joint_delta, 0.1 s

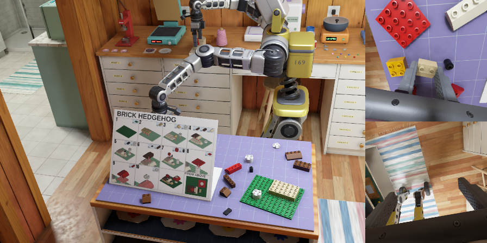R joints 108 50 -97 86 -79 97 -144, 488 -285 229, 0 0 -100, 0 -100 0, 110. L joints 92 -13 110 71 82 72 105, 512 395 47, 0 0 -100, 30 95 0, 31. Torso joints 443. Base. Camera 3 1707 1019, 25 -80 -55, -97 -25 -8

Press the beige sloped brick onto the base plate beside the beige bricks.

L532476499624510501405470 B500500500
